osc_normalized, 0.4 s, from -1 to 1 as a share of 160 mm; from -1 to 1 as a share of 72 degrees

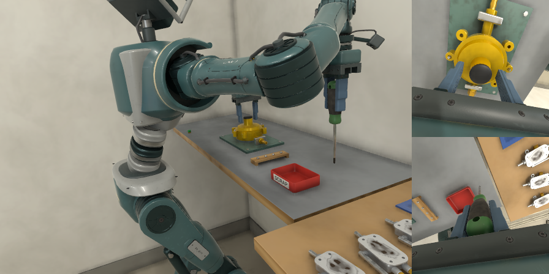R 319 -418 229, -2 -1 -100, -32 -95 2, 32. L 415 79 101, 0 -1 -100, -99 11 0, 60. Base. Camera -234 -866 380, 41 87 -29, 88 -45 -11

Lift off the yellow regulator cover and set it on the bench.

[0.000, 0.000, 0.000, 0.000, 0.000, 0.000, 1.00, 0.000, -0.001, -0.016, 0.000, 0.000, 0.000, -0.09, 0.000, 0.000, 0.000]
